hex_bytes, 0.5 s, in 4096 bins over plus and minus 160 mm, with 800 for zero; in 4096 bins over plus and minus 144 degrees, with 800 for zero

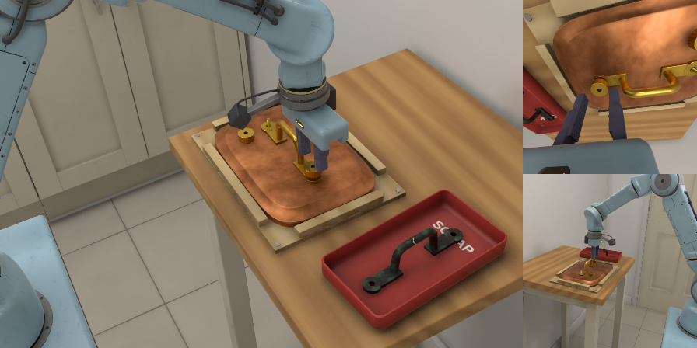R 11 636 756, 0 100 -1, -49 1 87, 33. Camera 709, -6 67 74, 100 8 0

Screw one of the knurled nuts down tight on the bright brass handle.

8AD7A28007FD7FE4CA8BF
